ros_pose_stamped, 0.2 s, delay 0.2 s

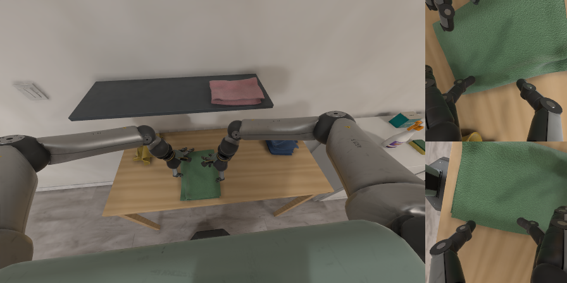R 457 -48 74, -2 27 -96, 94 33 7, 74, tips 0 -46 145, 23 100 132, 0 45 146, -23 103 129. L 506 109 76, 11 -27 -96, -91 35 -20, 74, tips 0 46 145, 23 -103 129, 0 -45 147, -23 -102 129. Base. Head -6 52. Camera 130 -7 765, 61 -6 -79, -10 -99 0
right_pose: {position: {x: 0.4570, y: -0.0484, z: 0.0744}, orientation: {x: -0.568, y: -0.812, z: -0.103, w: 0.086}}
right_gripper: {position: 0.0736}
right_thumb: {thumb_x: 0.0000, thumb_y: -0.0464, thumb_z: 0.1449}
right_index: {index_x: 0.0230, index_y: 0.0996, index_z: 0.1318}
right_middle: {middle_x: 0.0000, middle_y: 0.0450, middle_z: 0.1464}
right_ring: {ring_x: -0.0230, ring_y: 0.1025, ring_z: 0.1292}
left_pose: {position: {x: 0.5059, y: 0.1088, z: 0.0762}, orientation: {x: 0.551, y: -0.821, z: 0.145, w: 0.033}}
left_gripper: {position: 0.0736}
left_thumb: {thumb_x: 0.0000, thumb_y: 0.0464, thumb_z: 0.1450}
left_index: {index_x: 0.0230, index_y: -0.1027, index_z: 0.1290}
left_middle: {middle_x: 0.0000, middle_y: -0.0449, middle_z: 0.1466}
left_ring: {ring_x: -0.0230, ring_y: -0.1025, ring_z: 0.1293}
base: {forward: 0.0000, left: 0.0000, turn_left: 0.000}
head: {pan: -0.105, tilt: 0.908}

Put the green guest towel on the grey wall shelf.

right_pose: {position: {x: 0.4792, y: -0.0598, z: 0.0650}, orientation: {x: -0.651, y: -0.740, z: -0.127, w: 0.112}}
right_gripper: {position: 0.0742}
right_thumb: {thumb_x: 0.0000, thumb_y: -0.0462, thumb_z: 0.1449}
right_index: {index_x: 0.0230, index_y: 0.1029, index_z: 0.1286}
right_middle: {middle_x: 0.0000, middle_y: 0.0447, middle_z: 0.1464}
right_ring: {ring_x: -0.0230, ring_y: 0.1023, ring_z: 0.1291}
left_pose: {position: {x: 0.4970, y: 0.1005, z: 0.0668}, orientation: {x: 0.639, y: -0.751, z: 0.142, w: 0.094}}
left_gripper: {position: 0.0741}
left_thumb: {thumb_x: 0.0000, thumb_y: 0.0463, thumb_z: 0.1450}
left_index: {index_x: 0.0230, index_y: -0.1023, index_z: 0.1295}
left_middle: {middle_x: 0.0000, middle_y: -0.0447, middle_z: 0.1466}
left_ring: {ring_x: -0.0230, ring_y: -0.1029, ring_z: 0.1293}
head: {pan: -0.103, tilt: 0.906}
